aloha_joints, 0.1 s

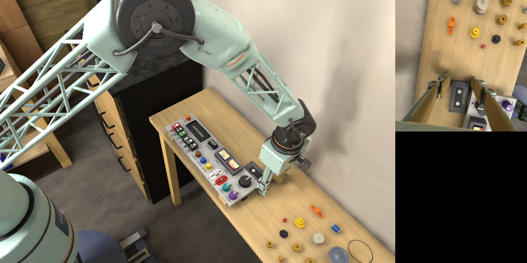R joints 23 50 93 0 38 -119, 809 -334 29, -1 0 -100, -100 -10 1, 67. Torso joints 164. Base. Camera 331 -625 947, 33 54 -78, 84 -55 -2
[0.404, 0.874, 1.615, -0.003, 0.658, -2.071, 0.38, 0.164, 0.000, 0.000, 0.000]

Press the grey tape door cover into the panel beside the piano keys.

[0.404, 0.878, 1.616, -0.003, 0.650, -2.071, 0.38, 0.164, 0.000, 0.000, 0.000]
